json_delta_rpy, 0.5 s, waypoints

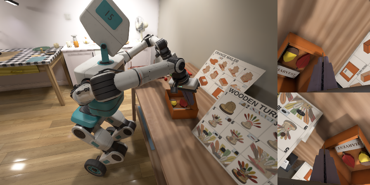R 592 -88 149, 43 27 -86, -84 47 -27, 2. L 510 173 147, 50 4 -86, 40 87 27, 2. Base. Camera 475 -700 585, -22 80 -56, 96 27 0

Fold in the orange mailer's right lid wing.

{"right": {"position": {"x": -13.8, "y": 13.1, "z": -5.9}, "rotation": {"roll": 7.0, "pitch": 4.1, "yaw": -19.9}, "grip": 0.00}, "left": {"position": {"x": -4.2, "y": -18.5, "z": -3.7}, "rotation": {"roll": -8.1, "pitch": -1.3, "yaw": 20.1}, "grip": 0.00}, "base": {"forward": 0.3, "left": 0.0, "turn_left": 0.0}}
